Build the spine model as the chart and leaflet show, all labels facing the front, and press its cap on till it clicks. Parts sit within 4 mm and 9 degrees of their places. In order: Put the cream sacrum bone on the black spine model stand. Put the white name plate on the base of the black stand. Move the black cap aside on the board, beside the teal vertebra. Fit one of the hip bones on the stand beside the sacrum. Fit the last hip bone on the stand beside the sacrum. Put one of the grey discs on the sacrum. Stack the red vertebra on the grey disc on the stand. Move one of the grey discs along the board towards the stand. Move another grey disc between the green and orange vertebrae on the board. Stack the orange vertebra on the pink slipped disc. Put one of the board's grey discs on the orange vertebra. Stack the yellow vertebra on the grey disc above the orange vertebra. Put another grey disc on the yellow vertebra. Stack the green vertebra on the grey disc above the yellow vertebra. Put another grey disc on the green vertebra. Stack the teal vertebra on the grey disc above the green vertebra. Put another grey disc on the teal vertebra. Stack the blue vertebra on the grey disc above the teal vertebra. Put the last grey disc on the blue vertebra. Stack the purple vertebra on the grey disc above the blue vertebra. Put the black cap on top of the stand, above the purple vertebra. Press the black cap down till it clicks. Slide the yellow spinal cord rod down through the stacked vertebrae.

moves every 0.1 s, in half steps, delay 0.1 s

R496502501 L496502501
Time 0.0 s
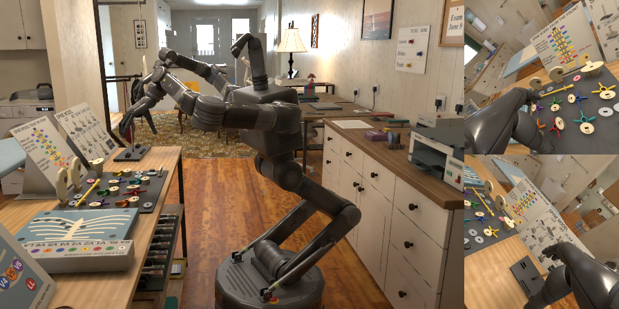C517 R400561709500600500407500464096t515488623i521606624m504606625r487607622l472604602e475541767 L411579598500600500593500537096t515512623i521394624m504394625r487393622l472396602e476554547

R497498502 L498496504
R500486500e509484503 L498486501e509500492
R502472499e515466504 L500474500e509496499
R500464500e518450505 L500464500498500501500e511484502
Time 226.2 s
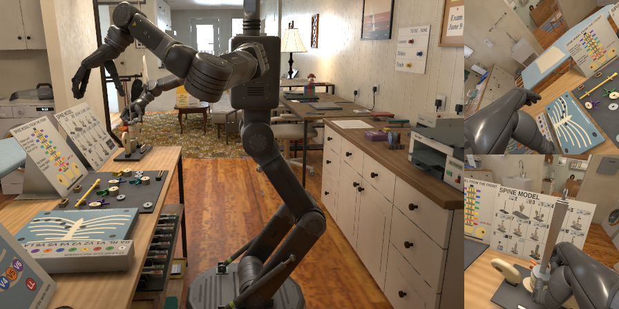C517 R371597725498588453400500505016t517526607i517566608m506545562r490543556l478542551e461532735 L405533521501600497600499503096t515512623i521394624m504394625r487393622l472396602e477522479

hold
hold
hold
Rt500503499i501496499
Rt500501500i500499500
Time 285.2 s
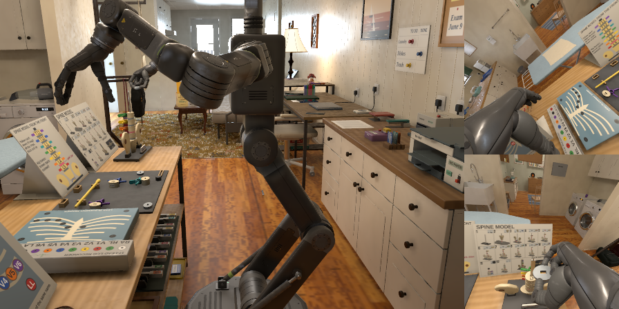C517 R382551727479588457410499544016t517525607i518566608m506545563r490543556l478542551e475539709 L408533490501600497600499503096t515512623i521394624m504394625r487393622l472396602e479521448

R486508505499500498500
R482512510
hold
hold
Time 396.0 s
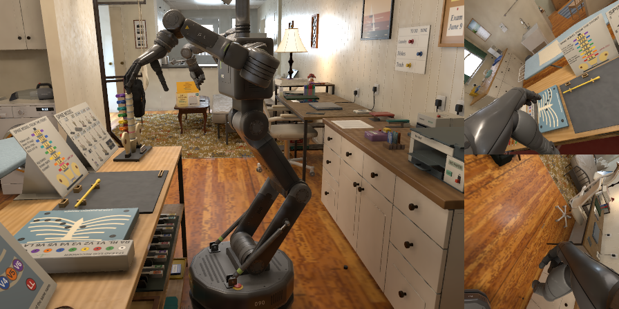C517 R451562834528589463514534593015t515526624i515568626m506543574r490540566l479539559e504489799 L430534558502600496596499528096t515512623i521394624m504394625r487393622l472396602e516521534

R506502498
hold
hold
hold
hold
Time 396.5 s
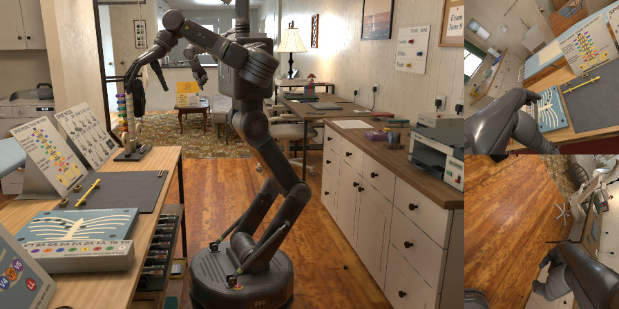C517 R453563835528589463515534593015t515526624i515568626m506543574r490540566l479539559e505488798 L430534558502600496596499528096t515512623i521394624m504394625r487393622l472396602e516521534

hold
R497498495
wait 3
B499499497
B497495490
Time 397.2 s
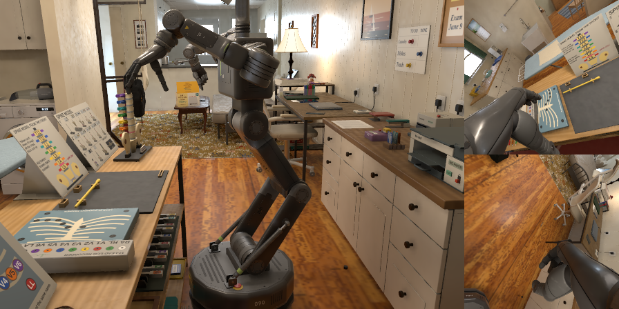C517 R454562835528589463515534593015t515526624i515568626m506543574r490540566l479539559e505488799 L430535558502600496596499528096t515512623i521394624m504394625r487393622l472396602e516521534

B494490480
B490486470
B487481459
B484477450
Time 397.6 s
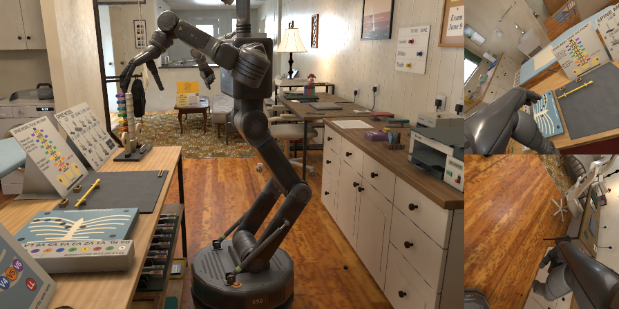C517 R470562845525588461523534591015t515526624i515568626m506543574r490540566l479539559e519488805 L423534572502600496598499520096t515512623i521394624m504394625r487393622l472396602e506521541

B481474443
B478471437
B476468430
B475466426
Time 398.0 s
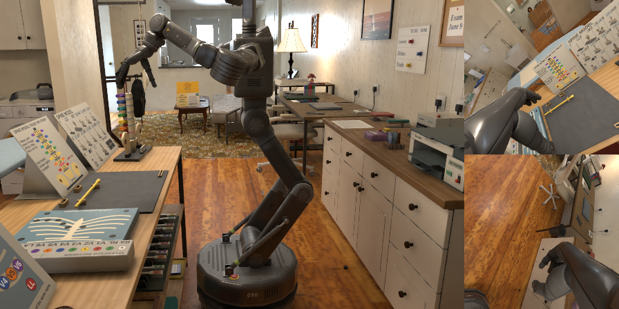C517 R517562866516588456543534584015t515526624i515568626m506543574r490540566l479539559e551488815 L410534609501600496600499498096t515512623i521394624m504394625r487393622l472396602e487521558

B475465423
B474465422
B474466422
B474466424
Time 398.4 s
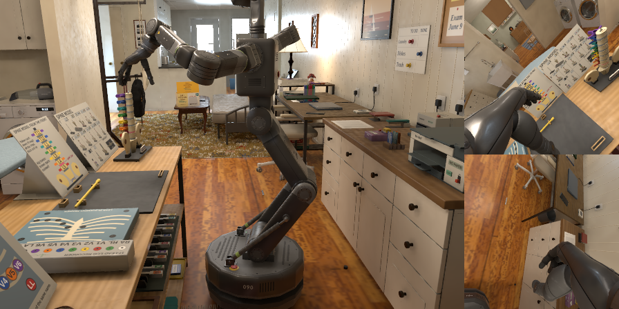C517 R568561874506589454562533571015t515526624i515568626m506543574r490540566l479539559e591489818 L403536650501600496596498474096t515512623i521394624m504394625r487393622l472396602e469521583

R521508510498502501500 B475466427
B476468431
B478470436
R492494496 B482474445
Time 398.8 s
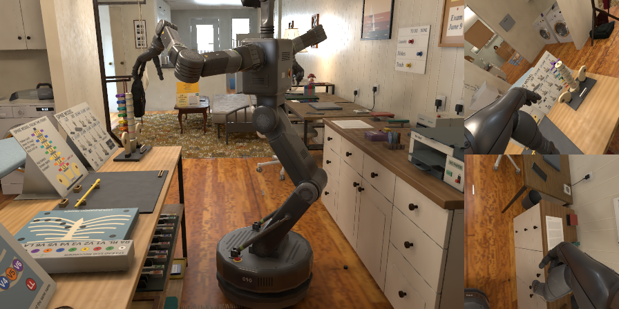C517 R619563874494588453575535556015t515526624i515568626m506543574r490540566l479539559e628489812 L412534689498600495589500454096t515512623i521394624m504394625r487393622l472396602e457520609

B485479453
B487483461
B491487472
B495491482
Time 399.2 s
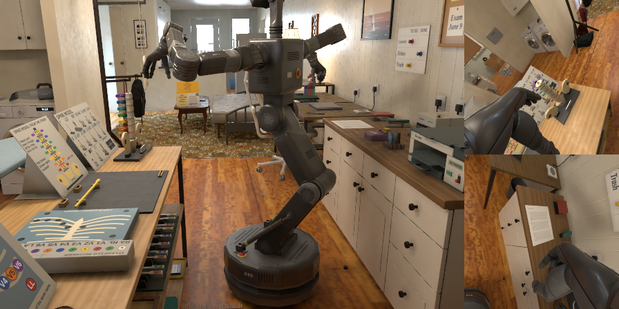C517 R640562868490588454580534549015t515526624i515568626m506543574r490540566l479539559e647489805 L416535705498600496584499446096t515512623i521394624m504394625r487393622l472396602e454520625

hold
hold
hold
hold
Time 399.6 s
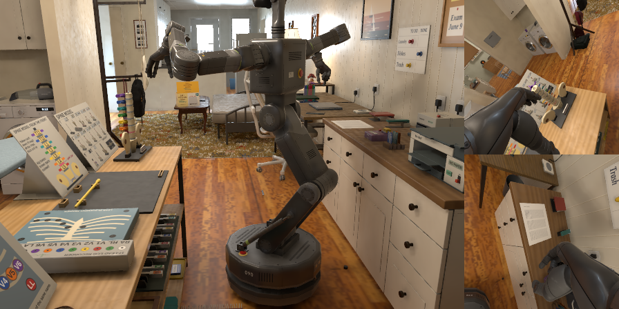C517 R643563868490588454581534548015t515526624i515568626m506543574r490540566l479539559e649489805 L416535708498600496583499445096t515512623i521394624m504394625r487393622l472396602e454520627

hold
hold
hold
hold
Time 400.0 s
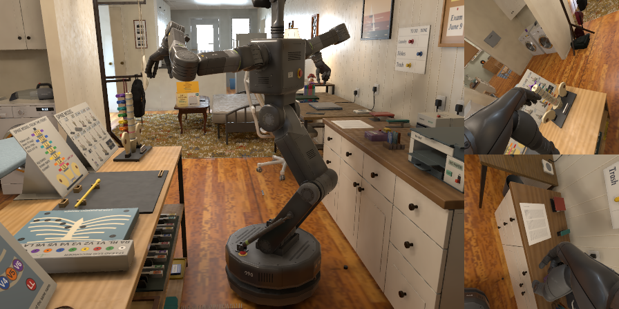C517 R643563868490588454581534548015t515526624i515568626m506543574r490540566l479539559e649489805 L417535707498600496583499445096t515512623i521394624m504394625r487393622l472396602e454520627

hold
hold
hold
hold
R495498503501498497500
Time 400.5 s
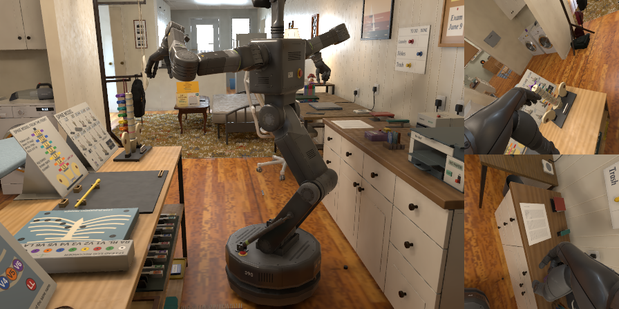C517 R643563868490588454581534548015t515526624i515568626m506543574r490540566l479539559e649489805 L416535707498600496583499445096t515512623i521394624m504394625r487393622l472396602e453520627

R489500512501494497500
R480502524501490494500
R471502532502488492500
R462506541502484489500
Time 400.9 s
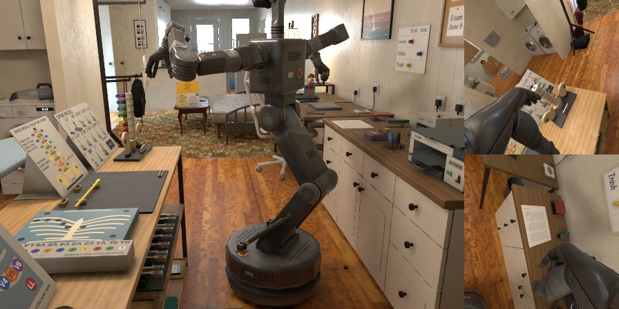C517 R641563871495589454579532552015t515526624i515568626m506543574r490540566l479539559e647490809 L416535707498600496583499445096t515512623i521394624m504394625r487393622l472396602e453520627

R454512546503480486500
R445518550503476486500e466512556
R434526553503474486500e459516560
R423536554503470486500e456528562
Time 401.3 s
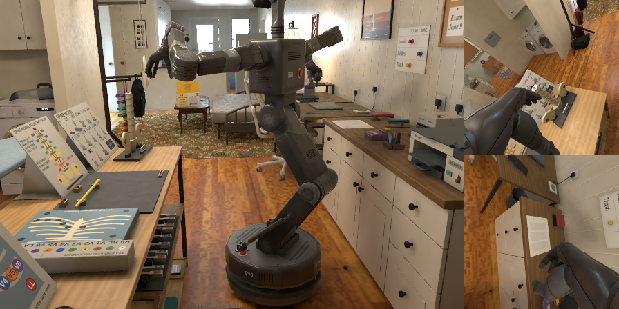C517 R630567883512589456572523566015t515526624i515568626m506543574r490540566l479539559e640493821 L416535707498600496583499445096t515512623i521394624m504394625r487393622l472396602e453520627

R414548552504468488500e454542564
R407560548502468489500e450552561
R402572541503468491500e448562558
R395590531503468493500e448576551
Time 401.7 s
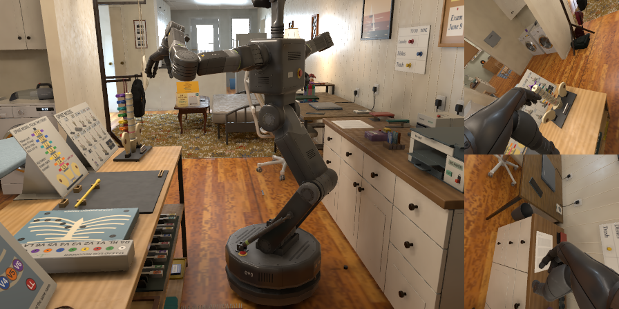C517 R614578893528588461558517580015t515526624i515568626m506543574r490540566l479539559e630504834 L416535707498600496583499445096t515512623i521394624m504394625r487393622l472396602e454520627

R393600521503468498500
R392614509503468501500
R393624496505470504500e448600524
R395632483506472508500e455608509
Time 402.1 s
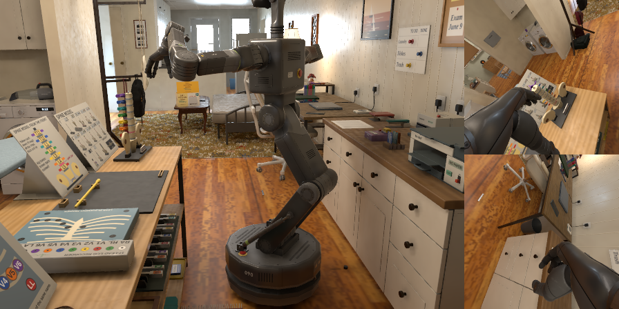C517 R592600897537588470538515591015t515526624i515568626m506543574r490540566l479539559e618524842 L416535708498600496583499445096t515512623i521394624m504394625r487393622l472396602e454520627

R401636466505474511500e459616494
R408636452505478511500e462618480
R413634438505480514500e466614468
R420634427503482515500e469614456
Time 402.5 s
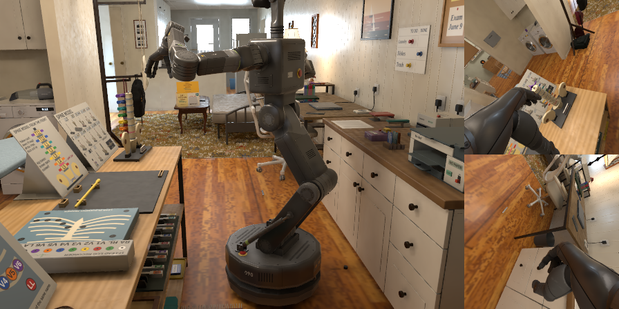C517 R571630890535591479520514597015t515526624i515568626m506543574r490540566l479539559e609549838 L416535708498600496583499445096t515512623i521394624m504394625r487393622l472396602e454520627

R429626418501486516500e474606445
R433622407501488516500e477602436
R440610403503488518500e480592429
R444602398503488518500e482582422
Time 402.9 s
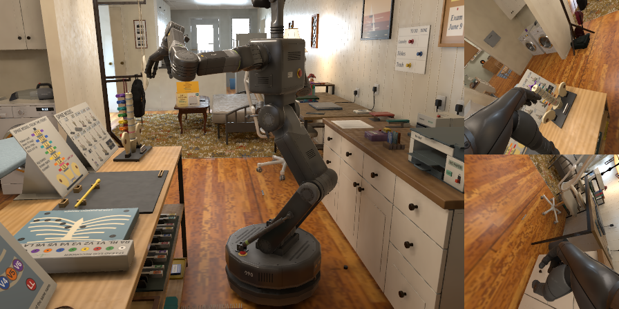C517 R556657872527595483508516598015t515526624i515568626m506543574r490540566l479539559e604570825 L416535707498600496583499445096t515512623i521394624m504394625r487393622l472396602e454520627

R445592397500490517500e481574420
R447582396500490517500e483566419
R451568398500492517500e485554423
R455558400500492517500e486544424
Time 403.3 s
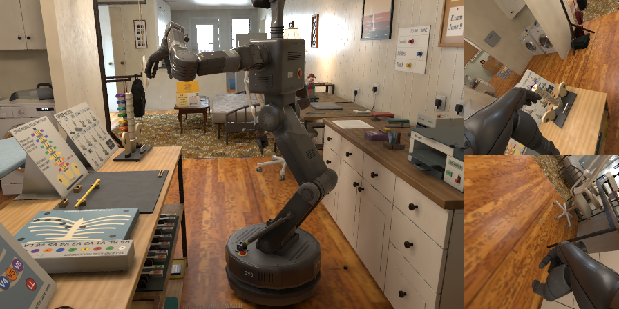C517 R544676850516597484499516599015t515526624i515568626m506543574r490540566l479539559e600584808 L416535707498600496583499445096t515512623i521394624m504394625r487393622l472396602e454520627

R459548409500492514500e487538431
R463540416499494513500e487530436
R470532426498494511500e490524444
R474524435497496509500e490518451
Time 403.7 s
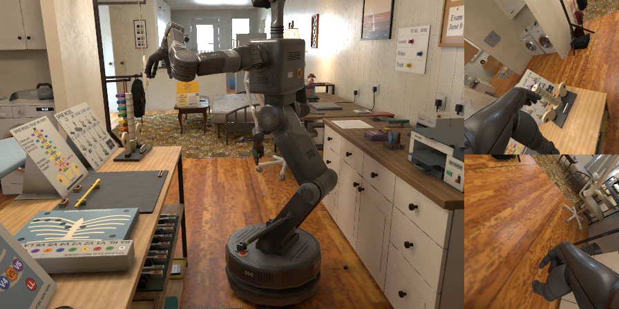C517 R535686830507598484492517598015t515526624i515568626m506543574r490540566l479539559e598591795 L416535707498600496583499445096t515512623i521394624m504394625r487393622l472396602e454520627

R481518448497496507500e493514461
R485512461499498506500e495510472
R490508475e496506481
R495504489
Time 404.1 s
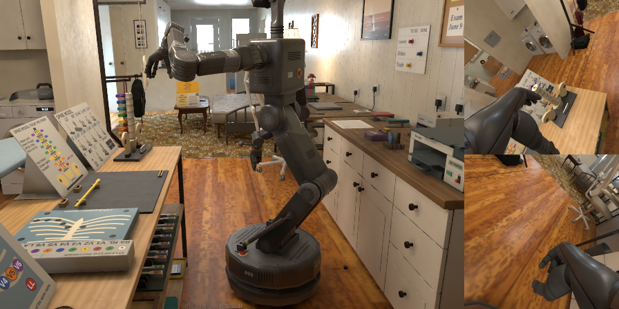C517 R531689820502598483489517598015t515526624i515568626m506543574r490540566l479539559e596593788 L416535707498600496583499445096t515512623i521394624m504394625r487393622l472396602e454520627

hold
R500500500
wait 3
R501500502
R504498502
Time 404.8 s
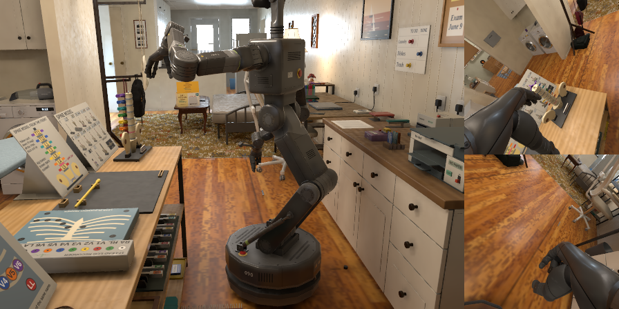C517 R531690819502599483489517598015t515526624i515568626m506543574r490540566l479539559e596593788 L416535707498600496583499445096t515512623i521394624m504394625r487393622l472396602e454520627

R507498503
hold
hold
hold
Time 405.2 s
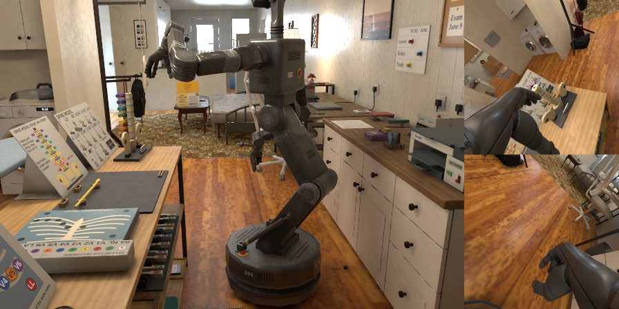C517 R532690819502598483489517598015t515526624i515568626m506543574r490540566l479539559e597593788 L416535707498600496583499445096t515512623i521394624m504394625r487393622l472396602e454520627

B500500499
B500500495
B501500488
B501500481
B501501474
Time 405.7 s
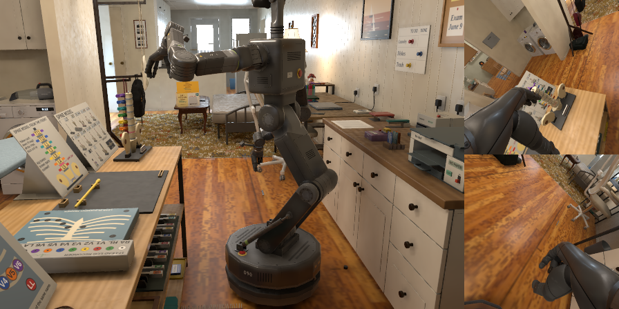C517 R535690820502599483493517598015t515526624i515568626m506543574r490540566l479539559e599593786 L415535712498600496581499442096t515512623i521394624m504394625r487393622l472396602e450520630

B502501468
B502501462
B502500457
B503501451
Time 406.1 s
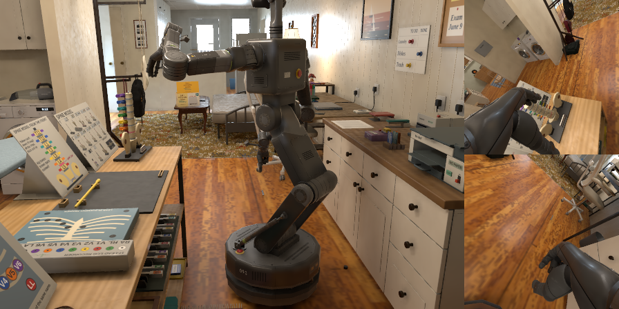C517 R547690821500599483506517598015t515526624i515568626m506543574r490540566l479539559e605593781 L414535730498600496573499432096t515512623i521394624m504394625r487393622l472396602e440520642

B503501445
B503501440
B503501436
B504501432
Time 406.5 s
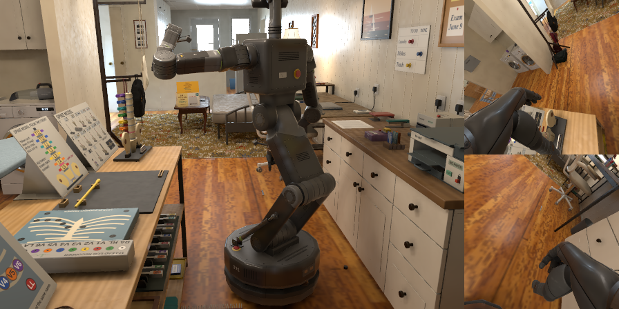C517 R562690821497598483522517596015t515526624i515568626m506543574r490540566l479539559e613593770 L416535753497600497561499421096t515512623i521394624m504394625r487393622l472396602e426520664

B504501429
B504501425
B504501421
R501500502 B504501420
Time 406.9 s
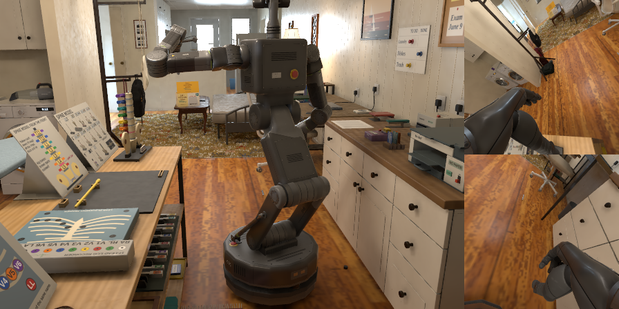C517 R583690817493598484543517589015t515526624i515568626m506543574r490540566l479539559e621593756 L425535783497600497541499409096t515512623i521394624m504394625r487393622l472396602e414520695

B504501420
B504501418
R501500502501498502500 B505501416
B505501417
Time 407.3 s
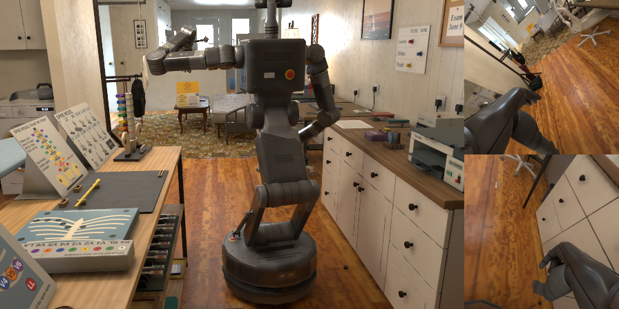C517 R604690807489599487563517575015t515526624i515568626m506543574r490540566l479539559e626593738 L443535814496600498517499401096t515512623i521394624m504394625r487393622l472396602e410520731

R500500500500500500500 B504502418
R500500500 B504502418
B504501419
B504501422
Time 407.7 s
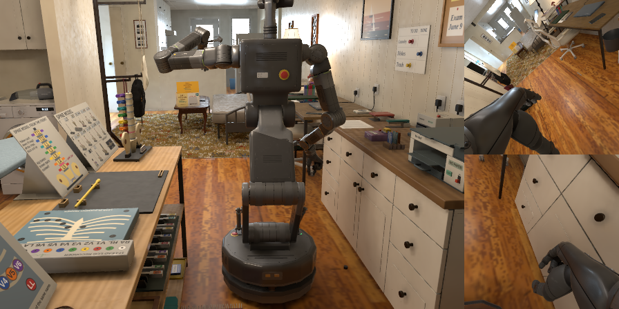C517 R621690792486599490580517557015t515526624i515568626m506543574r490540566l479539559e626593719 L467535839496600499492499400096t515512623i521394624m504394625r487393622l472396602e415520767

B504501425
B504501427
B504501431
B504501434
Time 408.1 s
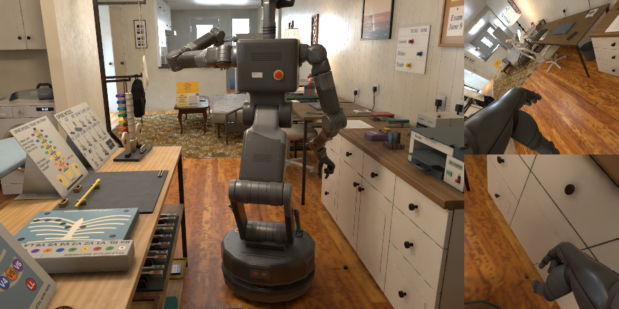C517 R634690775484599494591517538015t515526624i515568626m506543574r490540566l479539559e622593703 L494535855496600500470499405096t515512623i521394624m504394625r487393622l472396602e427520797

B503501439
B503501445
B503501450
B502500455
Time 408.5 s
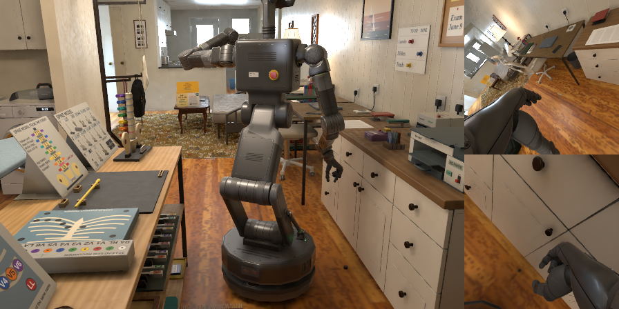C517 R640690760483599496596517521015t515526624i515568626m506543574r490540566l479539559e616593692 L517535864496600501454499411096t515512623i521394624m504394625r487393622l472396602e441520818

B502500461
B502501466
B501501472
B501500479
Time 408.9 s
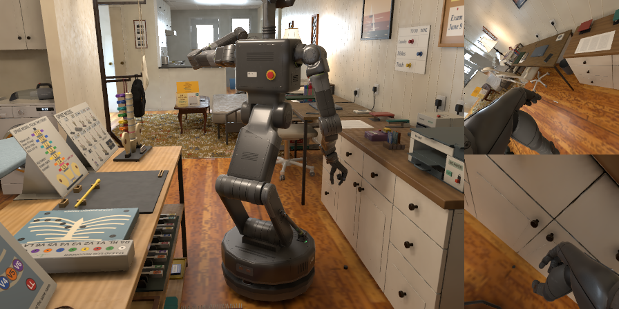C517 R643690751483599498598517511015t515526624i515568626m506543574r490540566l479539559e612593685 L532535867496600502444499417096t515512623i521394624m504394625r487393622l472396602e451520830

B501500487
B500500493
hold
hold
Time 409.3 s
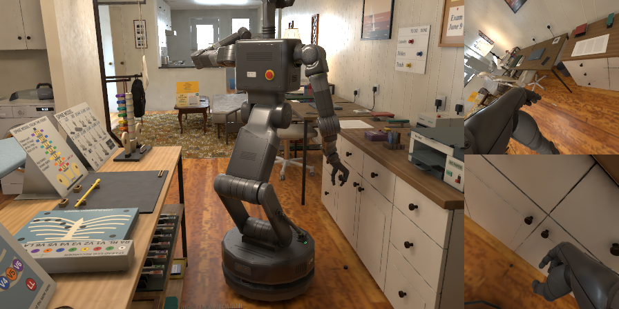C517 R644690748483599499598517508015t515526624i515568626m506543574r490540566l479539559e610593684 L535535867496600502442499418096t515512623i521394624m504394625r487393622l472396602e454520832

hold
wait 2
R502502499 L503500501
R502506499e491508501 L503506501e501510502
R500514500e484518501 L502514499e504520502
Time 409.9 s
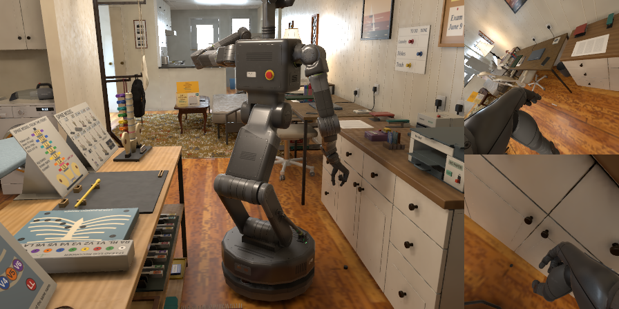C517 R644690748483599499598517508015t515526624i515568626m506543574r490540566l479539559e610594684 L535535867496600502442499418096t515512623i521394624m504394625r487393622l472396602e454521832

R500522500e484528501 L502522499e504530502
R500528500e486534500 L503526501e505536504
R502536499e486542500 L503536501e505544504
R501544497e484546501 L503542501e502548503
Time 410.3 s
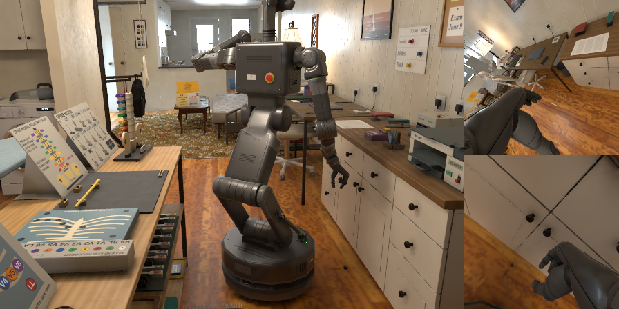C517 R644695748483599499598517508015t515526624i515568626m506543574r490540566l479539559e607601684 L535541867496600502442499418096t515512623i521394624m504394625r487393622l472396602e454529833

R499550498e485548506 L503548501e501550502
R500554500e485546510 L503552501e498548501
R500548500e488546508 L503548501e499546503
R500544500e491546504 L503544501498500501500e501546504
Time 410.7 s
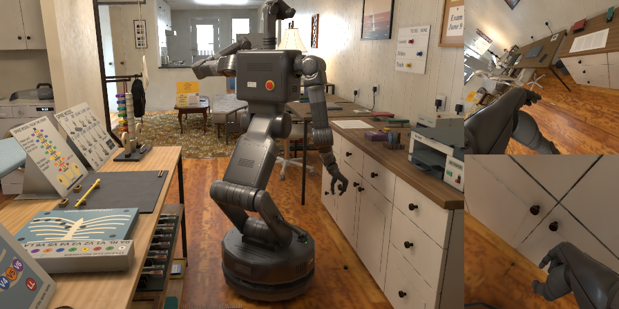C517 R643707748483598499598517508015t515526624i515568626m506543574r490540566l479539559e604611686 L535552867496600502442499418096t515512623i521394624m504394625r487393622l472396602e454539833

R502542499498500501500e492544503 L503542501e503546505
R502540499e494542502 L504538499e502544506
R502540499e493542500 L504540499e501544504
R499544498e491544501 L503542501e501544504
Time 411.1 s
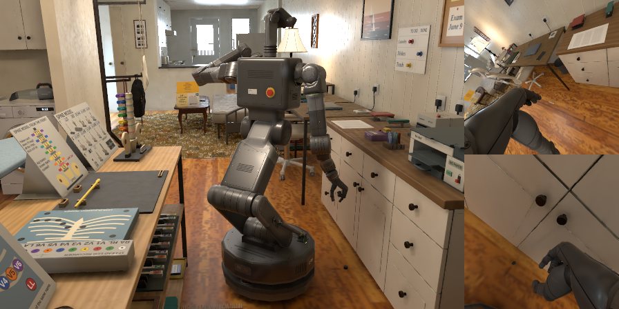C517 R643715748482598498598518508015t515526624i515568626m506543574r490540566l479539559e602620686 L536561867496600501442498418096t515512623i521394624m504394625r487393622l472396602e455548834

R500542500e491544501 L503542501e501544504
R500542500e494544502 L503542501e501544504
R502542499e494544502 L503542501e501544504
R502540499e493542500 L503540501e502544506
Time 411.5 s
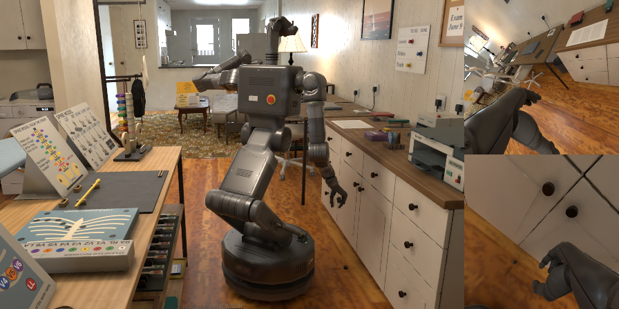C517 R643725748482598498598518508015t515526624i515568626m506543574r490540566l479539559e601630687 L536570868496600501442498418096t515512623i521394624m504394625r487393622l472396602e455558835

R500542500e492542503 L503542501e501544504
R499544498e492542503 L503544501e499542506
R500542500e494542502 L503542501e499540506
R502540499e494544502 L502538499e500542507
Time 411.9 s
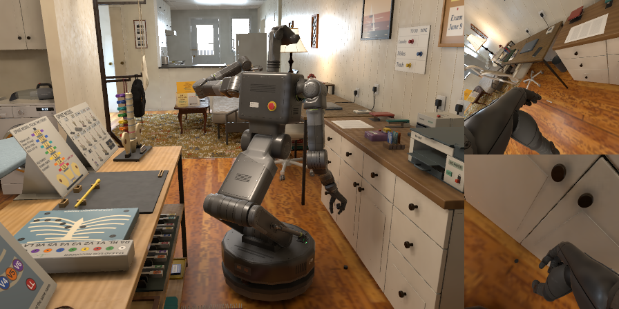C517 R643734747482598498598518508015t515526624i515568626m506543574r490540566l479539559e599639687 L536580868496600501442498418096t515512623i521394624m504394625r487393622l472396602e454567836

R500538500e493544500 L502538499e503542508
R499544498e494544502 L503542501498500501500e500542507
R502542499e494544502 L503542501e500542507
R502544499e493544505 L503542501e499542506
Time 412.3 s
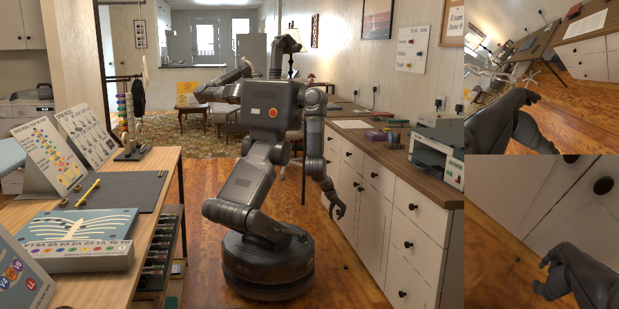C517 R643743747482598498598518508015t515526624i515568626m506543574r490540566l479539559e598648687 L536589868495600500442498418096t515512623i521394624m504394625r487393622l472396602e454576837

R499542498498500501500e492544503 L502540499e499542506
R500540500e492544503 L502540499e499540506
R500542500e492546503 L502542499e498540504
R500542500e491544501 L502540499e499540506
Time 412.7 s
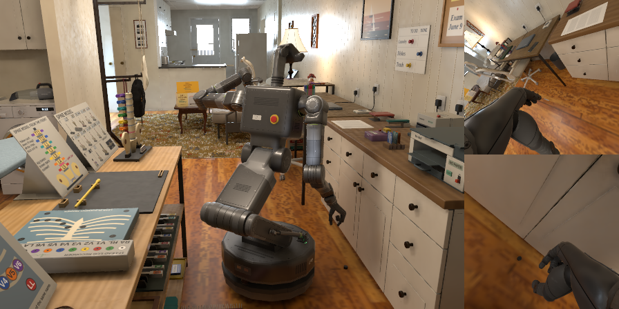C517 R643752747482598497598518508015t515526624i515568626m506543574r490540566l479539559e596657688 L536598868495600500442498418096t515512623i521394624m504394625r487393622l472396602e454585838

R502542499e490544502 L502538499e499540506
R502542499e491544504 L502540499e497538502
R500542500e489544505 L502540499e494534499
R500540500e489544505 L501540497e495532496
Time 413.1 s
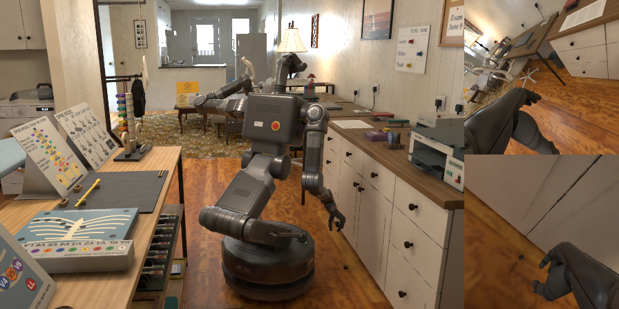C517 R643762747482598497598518508015t515526624i515568626m506543574r490540566l479539559e594667689 L536608868495600500442498418096t515512623i521394624m504394625r487393622l472396602e453593839

R501538502e489544505 L501538497e493526493
R501542502502500499500e487544506 L501540497e492520488
R503540501e486544505 L501536497e493518486
R503534501e483542504 L501530497502500499500e494520487
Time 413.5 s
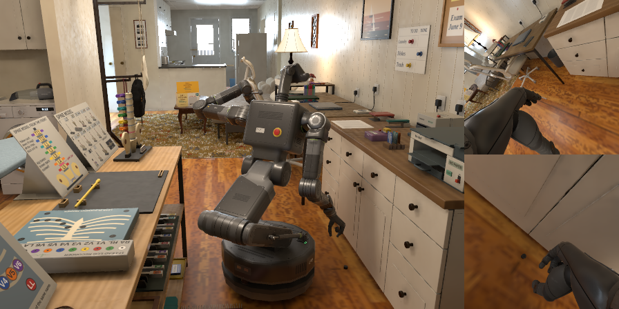C517 R643770747482598497598518508015t515526624i515568626m506543574r490540566l479539559e592676690 L536616868495600500442497418096t515512623i521394624m504394625r487393622l472396602e452597837

R501528502e483542504 L501526497e498526490
R502520503502500499500e483534504 L501520497e499520488
R501514502e483522507 L499512496e497506485
R501506502e485510510
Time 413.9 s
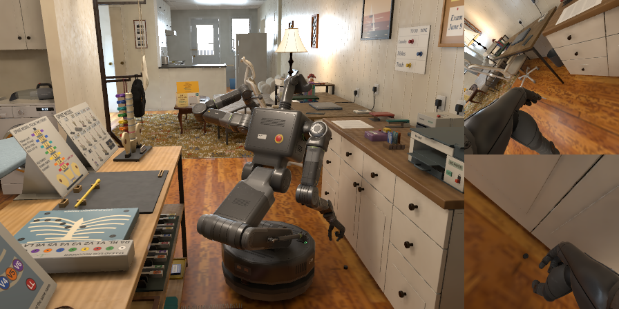C517 R644775748483598498598517508015t515526624i515568626m506543574r490540566l479539559e588684691 L536621868496600501442498418096t515512623i521394624m504394625r487393622l472396602e451601834

R501502502e490504510 L499496496502500499500
hold
hold
hold
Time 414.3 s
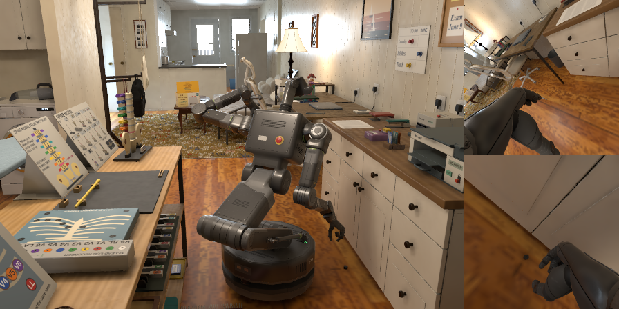C517 R644776749483598498598517508015t515526624i515568626m506543574r490540566l479539559e587684692 L536621867496600502442500418096t515512623i521394624m504394625r487393622l472396602e451601833

hold
B503501500
B514503500
B529507500
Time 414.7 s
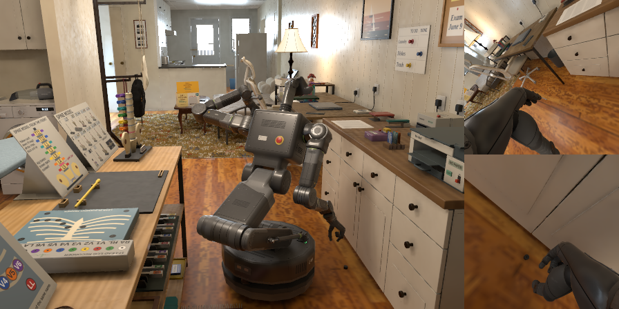C517 R645775752483599499598517508015t515526624i515568626m506543574r490540566l479539559e588684694 L537620870497600503442500418096t515512623i521394624m504394625r487393622l472396602e452601835

R501502502500500500500 B542510500
R501502502 B549512500
B549512500
B543510500
